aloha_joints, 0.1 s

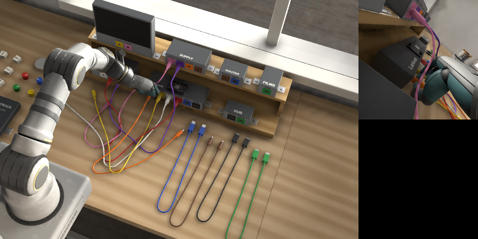R joints -2 62 5 78 -69 60 144, 570 -97 820, 16 -21 -97, 1 -98 21, 0, tips 12 30 91, 15 47 93, 6 37 53. Torso joints 580. Base. Camera -333 -520 2160, 53 19 -83, 39 -92 4
[-0.028, 1.085, 0.095, 1.369, -1.206, 1.052, 2.509, 0.00, 0.012, 0.030, 0.091, 0.015, 0.047, 0.093, 0.006, 0.037, 0.053, 0.580, 0.000, 0.000, 0.000]

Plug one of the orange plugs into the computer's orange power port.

[-0.036, 1.120, 0.105, 1.298, -1.194, 1.069, 2.476, 0.00, 0.019, 0.055, 0.071, 0.022, 0.021, 0.069, 0.006, 0.037, 0.054, 0.580, 0.000, 0.000, 0.000]
